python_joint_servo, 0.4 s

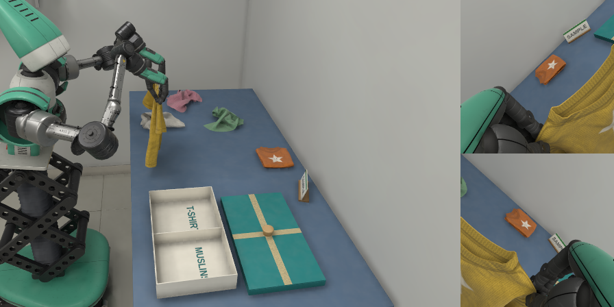R joints 95 38 -51 114 64 -104 54, 490 -96 356, 7 1 -100, 99 13 7, 0, tips 15 42 124, 22 53 126, 7 45 122, -13 47 122, -27 49 109. L joints 94 38 -51 113 64 -103 52, 493 96 352, 6 -1 -100, -98 17 -6, 0, tips 15 -40 125, 22 -51 126, 5 -48 126, -12 -47 122, -28 -49 109. Torso joints 230. Base. Camera 428 -1508 990, 21 83 -52, 98 -20 7
right.servo_j([1.652, 0.663, -0.893, 1.982, 1.110, -1.824, 0.943])
right.gripper.move(0.000)
right.move_thumb(0.015, 0.042, 0.124)
right.move_index(0.022, 0.053, 0.126)
right.move_middle(0.007, 0.045, 0.122)
right.move_ring(-0.013, 0.047, 0.122)
right.move_little(-0.027, 0.049, 0.109)
left.servo_j([1.640, 0.667, -0.892, 1.971, 1.122, -1.803, 0.901])
left.gripper.move(0.000)
left.move_thumb(0.015, -0.040, 0.125)
left.move_index(0.022, -0.051, 0.126)
left.move_middle(0.005, -0.048, 0.126)
left.move_ring(-0.012, -0.047, 0.122)
left.move_little(-0.028, -0.049, 0.109)
torso.move(0.230)
base.move(0.000, 0.000, 0.000)

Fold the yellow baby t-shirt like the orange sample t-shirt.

right.servo_j([1.747, 0.668, -0.934, 1.944, 1.162, -1.819, 0.957])
right.move_thumb(0.021, 0.082, 0.099)
right.move_index(0.018, 0.025, 0.113)
right.move_middle(0.005, 0.039, 0.118)
left.servo_j([1.706, 0.666, -0.902, 1.948, 1.146, -1.810, 0.908])
left.move_thumb(0.021, -0.081, 0.100)
left.move_index(0.018, -0.026, 0.113)
left.move_middle(0.005, -0.035, 0.119)
